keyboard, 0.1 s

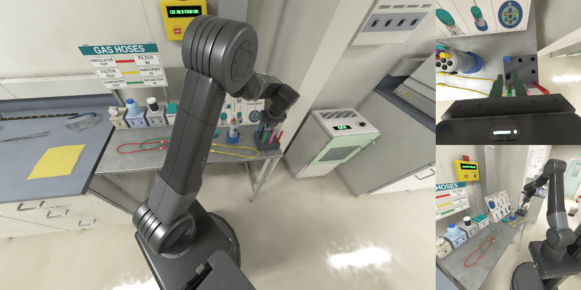R 238 519 542, -4 94 34, 99 0 11, 22. Base. Camera 664, 0 78 63, 100 0 0

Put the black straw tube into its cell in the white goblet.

-
